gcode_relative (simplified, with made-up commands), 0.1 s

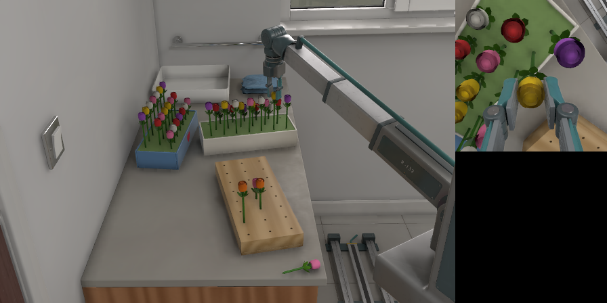R 895 30 219, 6 -6 -100, -94 -35 -3, 25. Base. Camera -567 1048 983, 76 -42 -49, -50 -87 -3

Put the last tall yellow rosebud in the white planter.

G91 G1 X-0.1 Y0.0 Z-3.4 A0.0 B0.0 C0.0 S22.0
